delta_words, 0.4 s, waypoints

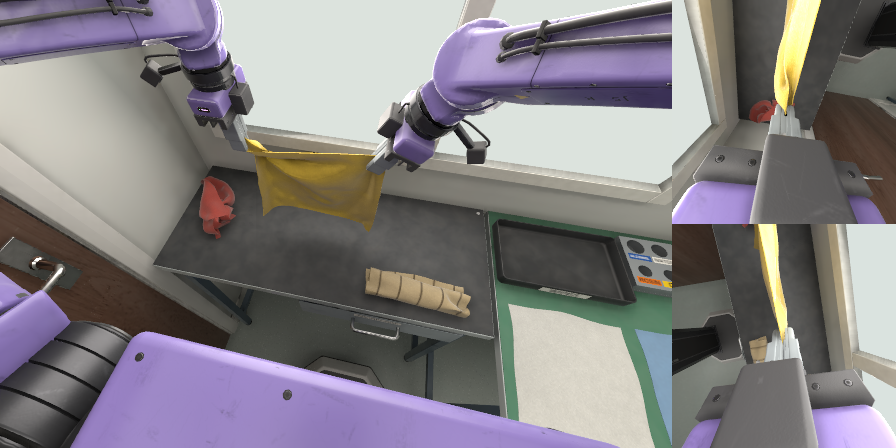R 72 352 343, -38 90 23, 22 -15 96, 5. L -178 357 402, 1 100 4, -22 4 -97, 2. Base. Head 12 58. Camera 1478, 0 85 53, 100 0 0

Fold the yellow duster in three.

R left 16 down 8 near 47 tipnear 7 tipleft 1 close 5 L left 15 down 14 near 46 tipnear 15 tipleft 3 close 2 B500500500
